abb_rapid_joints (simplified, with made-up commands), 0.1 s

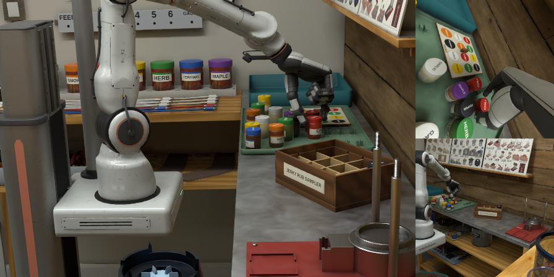R joints -30 -3 119 -33 30 2, 558 234 64, 18 -23 -95, 83 56 2, 28, tips 21 32 177, 21 102 178, 9 61 105, -14 57 94, -30 55 84. Torso joints 368. Base. Camera 410 -1591 509, -8 96 -26, 100 7 -4
MoveAbsJ [-29.8,-3.2,119.4,-33.2,29.9,1.7], v10, fine, tool0;
g_MoveTo 28.4;
Set_thumb [21.3,31.8,176.7];
Set_index [21.0,101.6,177.6];
Set_middle [8.9,61.4,105.1];
Set_ring [-14.1,57.1,93.6];
Set_little [-30.2,55.2,84.4];
Set_torso [368.3];
Set_base [0.0,0.0,0.0];

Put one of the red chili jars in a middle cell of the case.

MoveAbsJ [-29.7,-4.1,118.2,-32.0,32.1,-0.9], v80, fine, tool0;
g_MoveTo 28.2;
Set_thumb [21.2,31.9,176.8];
Set_index [20.7,100.9,177.5];
Set_middle [8.7,61.7,105.6];
Set_ring [-14.2,57.4,92.7];
Set_little [-29.6,55.2,84.0];
Set_base [-0.1,0.0,0.0];
